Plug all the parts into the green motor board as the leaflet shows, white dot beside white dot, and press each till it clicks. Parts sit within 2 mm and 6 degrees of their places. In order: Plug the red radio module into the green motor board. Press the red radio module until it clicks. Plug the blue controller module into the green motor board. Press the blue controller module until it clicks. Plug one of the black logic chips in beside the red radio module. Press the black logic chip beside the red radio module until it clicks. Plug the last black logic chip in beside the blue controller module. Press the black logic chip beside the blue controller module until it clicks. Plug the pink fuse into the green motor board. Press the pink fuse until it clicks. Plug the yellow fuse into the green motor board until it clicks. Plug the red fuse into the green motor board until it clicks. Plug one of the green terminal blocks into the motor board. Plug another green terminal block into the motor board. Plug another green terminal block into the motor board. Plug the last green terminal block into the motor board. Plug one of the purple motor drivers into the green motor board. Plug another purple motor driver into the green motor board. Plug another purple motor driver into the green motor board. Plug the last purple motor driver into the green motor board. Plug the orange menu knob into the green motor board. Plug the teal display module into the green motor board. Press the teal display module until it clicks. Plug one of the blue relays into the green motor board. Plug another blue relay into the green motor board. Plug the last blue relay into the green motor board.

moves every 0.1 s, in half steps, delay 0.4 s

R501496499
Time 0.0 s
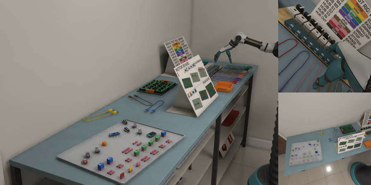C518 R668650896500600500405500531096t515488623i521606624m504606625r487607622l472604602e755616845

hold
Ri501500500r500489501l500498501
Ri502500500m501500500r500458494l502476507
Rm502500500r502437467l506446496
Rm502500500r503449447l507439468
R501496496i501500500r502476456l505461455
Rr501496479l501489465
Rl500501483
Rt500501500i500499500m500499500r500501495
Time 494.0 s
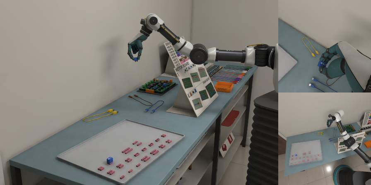C518 R495600708506593464408519533011t515533624i524559626m507560626r490543556l478541551e580593700

B487492501
B483489502
B479487503
B475484503
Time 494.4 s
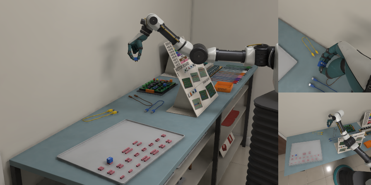C518 R495600709506593464408519533011t515533624i524559626m507560626r490543556l478541551e581593701

B471482503
B468480504
B465478504
B462476504
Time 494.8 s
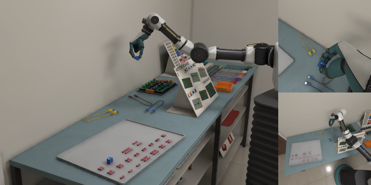C518 R498600718506593464407519533011t515533624i524559626m507560626r490543556l478541551e584593710

B459475504
B458474505
B456473505
B454471505
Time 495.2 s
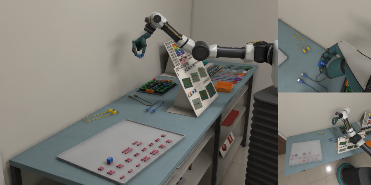C518 R503600734507593464407519531011t515533624i524559626m507560626r490543556l478541551e588593725

B454471505
B453470505
B453470506
B454471506
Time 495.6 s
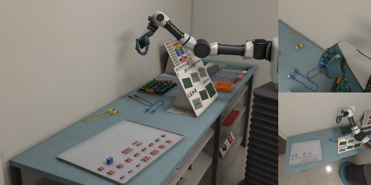C518 R507600749507593464407519530011t515533624i524559626m507560626r490543556l478541551e593593744

B456472505
B456473504
B458474504
B460475505
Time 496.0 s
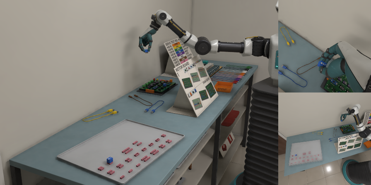C518 R513600771508593464406519529011t515533624i524559626m507560626r490543556l478541551e599593764

B464477505
B466478504
B469481503
B473483503
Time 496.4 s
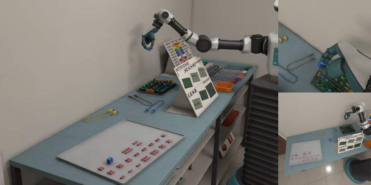C518 R517600786508593464406519527011t515533624i524559626m507560626r490543556l478541551e603593783

B476485503
B481488502
B485491502
B489493501
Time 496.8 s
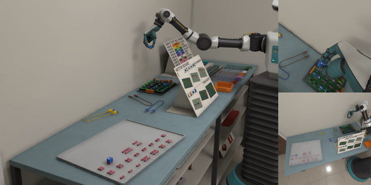C518 R521600800509593464405519526011t515533624i524559626m507560626r490543556l478541551e607593796

B493496501
hold
hold
hold
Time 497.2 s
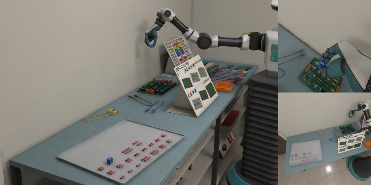C518 R522600806509593464405519526011t515533624i524559626m507560626r490543556l478541551e608593804

hold
hold
R505522510501502499500
R504552517504504498500
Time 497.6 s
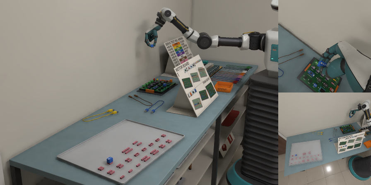C518 R522600806509593465405519526011t515533624i524559626m507560626r490543556l478541551e608593804

R505586524508508497500
R510600525511510497500
R519606517517510496500
R527606506521510498500
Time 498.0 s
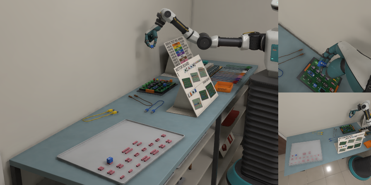C518 R522604807509593466406519527011t515533624i524559626m507560626r490543556l478541551e609596806

R538608491525510499500
R544608478527510500500
R549604469526510502500
R552602463523512505500
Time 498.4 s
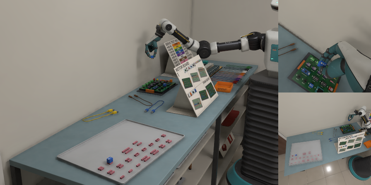C518 R524624811509596475408518535011t515533624i524559626m507560626r490543556l478541551e613614818

R553594462520510508500
R552586463516510509500
R542570471510508509500
R529554480506506508500
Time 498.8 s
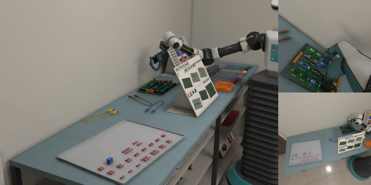C518 R532645806506599491411510544011t515533624i524559626m507560626r490543556l478541551e621628826

R515530489
hold
hold
hold
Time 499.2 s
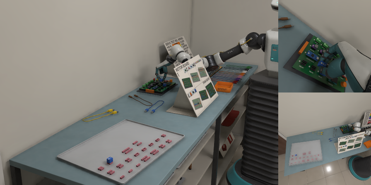C518 R540660801500600499413500550011t515533624i524559626m507560626r490543556l478541551e628639828

R501504501
R501512501
R501518499501500499500
R501512499
R503506497
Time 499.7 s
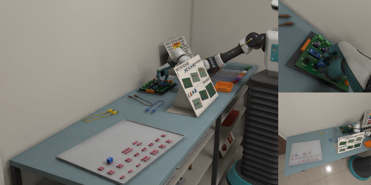C518 R540662800500600499413500550011t515533624i524559626m507560626r490543556l478541551e629640827

R503500500
R503500500
R501500501
R503502500
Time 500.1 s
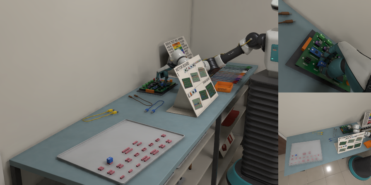C518 R540665800500600500413500550011t515533624i524559626m507560626r490543556l478541551e630641826

R503502500
R503502500
R503500500
hold
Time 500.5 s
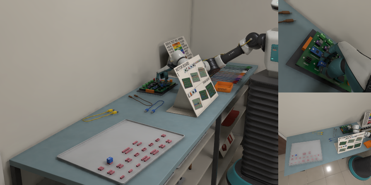C518 R540666800500600500413500550011t515533624i524559626m507560626r490543556l478541551e630642826

hold
Rt503519493i498489496m499491496r500500501
R503498500t504530487i497484493m499486493
R503500500t505533485i496482492m499484492
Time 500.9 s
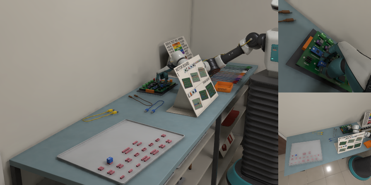C518 R540667800500600500413500550011t515533624i524559626m507560626r490543556l478541551e630642826

R503502500
R503506500r500500499
R503508500
R503510500
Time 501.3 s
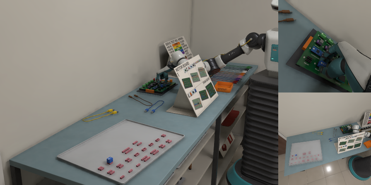C518 R540667800500600500413500550010t515534624i524558626m507559625r490543557l478541551e630642826

R503514500
R503516500
R504520501
R503520500
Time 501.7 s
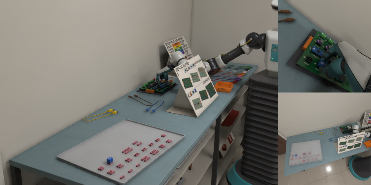C518 R540667800500600500413500550010t515534624i522558626m507559625r490543556l478541551e630642825

R503522500
R503520500
hold
hold
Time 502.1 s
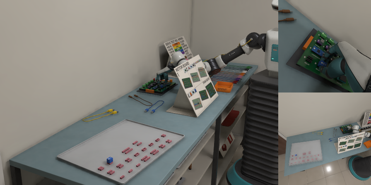C518 R540669800499600500413500550010t515534624i522558625m507559625r490543556l478541551e631643825

R503510500t502517494i500491497m499492496
R503502500t500501500i500500501m500499500
R503500500t500498500i499502500m500502500
R503498500t500496500i499504500m500504500
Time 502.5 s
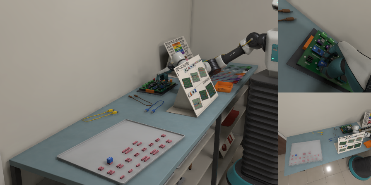C518 R540669800499600500413499550010t515534624i522558625m507559625r490543556l478541551e631643825

R504492498t500497499i499505499m500505500
R504482498i500504500
R503470500t500499500r500499502l500499501
R501462501i501501500
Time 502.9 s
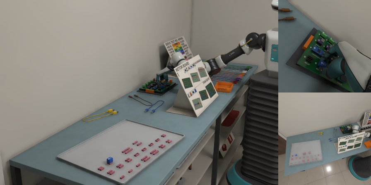C518 R540669800500600500413500550015t515530624i522560626m507561625r490543556l478541551e631643825

R496454507500502500500i502501500r500498506l501498505
R490450518500504500500m499500500r500499504l501499504
R477438531499508499500i501500500
R470426543499510499500r500500502l500500502
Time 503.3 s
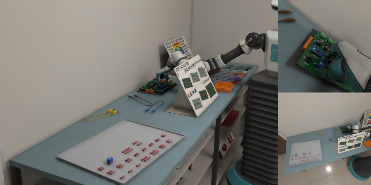C518 R540664800500600500413500550021t515528624i522564626m507564625r490542558l478540552e630642826

R464412551497512497500r500500502
R466410558497514497500r500500502l500500502
R469404561494514497500r500500502l500500502
R476404562491514498500r500500502
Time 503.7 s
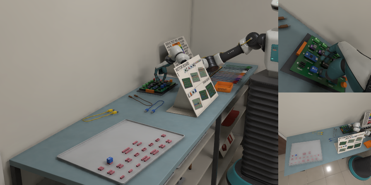C518 R536655805501600499415501553021t515528624i524565626m506564625r490541562l479539556e625636825

R482400562487512496500r500500502
R489400560486510495500l501500501
R494396554483506495500
R502392548480504495500
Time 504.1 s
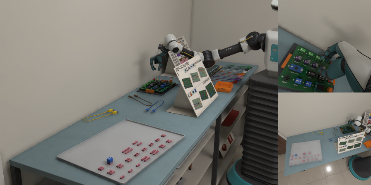C518 R529636818503600494421506561021t515528624i524565626m506564625r490541565l478539559e618625822

R509390535477498498500
R514392523479494500500
R516404512485490502500
R516422503490490502500
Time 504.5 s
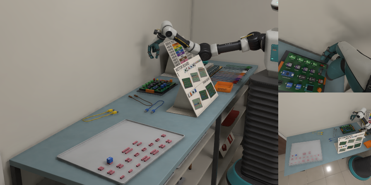C518 R527619827506598483424516563021t515528624i524565626m506564625r490541566l479539559e612610817

R511452499494494503500
R507478498
hold
R504498501500500500500
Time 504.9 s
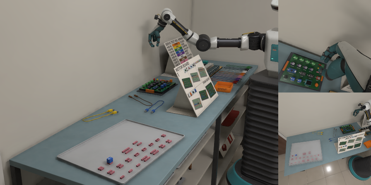C518 R529601829507596472421523557021t515528624i524565626m506564625r490541566l479539559e609595813

R506496500
hold
hold
B503501501
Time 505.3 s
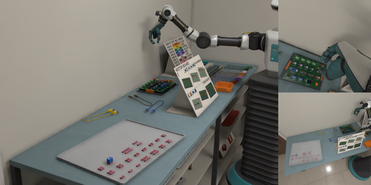C518 R529599829507596471420523556021t515528624i524565626m506564625r490541566l479539559e609593812

B507502502
B510503502
B513504503
B517505504
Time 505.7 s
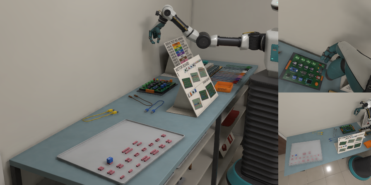C518 R529599829507595471420523556021t515528624i524565626m506564625r490541566l479539559e609593811

B520505505
B524506506
B527507507
B530509507
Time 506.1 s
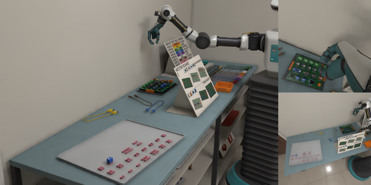C518 R526599822507595471420523555021t515528624i524565626m506564625r490541566l479539559e606593805

B532509508
B535510508
B538511509
B540512510
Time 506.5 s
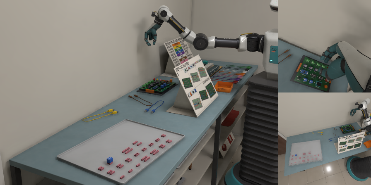C518 R519599807508595471418523553021t515528624i524565626m506564625r490541566l479539559e600593793

B543512511
B545513511
B547513511
B549514512
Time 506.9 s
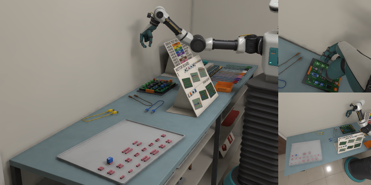C518 R510599786509595472417523551021t515528624i524565626m506564625r490541566l479539559e592593776

B551514512
B551515512
B553515513
B554516513
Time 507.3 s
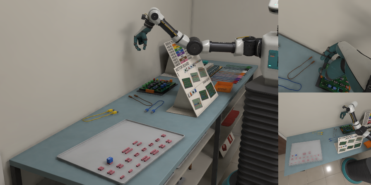C518 R500599760510595472415523548021t515528624i524565626m506564625r490541566l479539559e582593753

B555516513
B556516514
B556516514
B556516514
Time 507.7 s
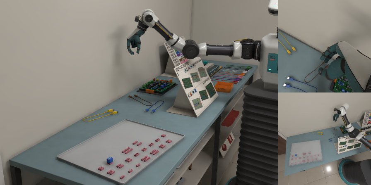C518 R490599732511595472414523545021t515528624i524565626m506564625r490541566l479539559e572593728

B555516513
B556516514
B555516513
B555516513
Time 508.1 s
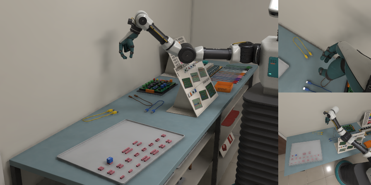C518 R481599704512596473412523542021t515528624i524565626m506564625r490541566l479539559e563593700

B553515513
B553515513
B551514512
B550514512
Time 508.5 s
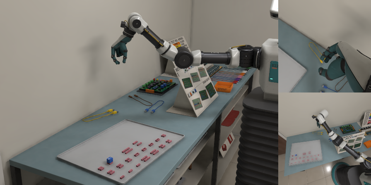C518 R472599674513596473411523539021t515528624i524565626m506564625r490541566l479539559e554593673

B548514512
B546514511
B543512510
B541511510
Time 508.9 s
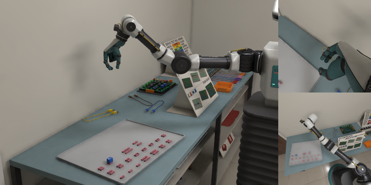C518 R465599645514595474409523535021t515528624i524565626m506564625r490541566l479539559e547593647

B538511510
B536511509
B534510508
B530508507
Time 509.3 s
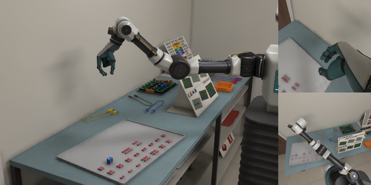C518 R461599620515596474408523532021t515528624i524565626m506564625r490541566l479539559e542593625

B528507507
B524507506
B521506505
B518505504
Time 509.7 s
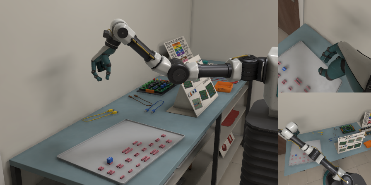C518 R457599600515596475407523530021t515528624i524565626m506564625r490541566l479539559e539593607

B514504503
B511503503
B508502502
hold
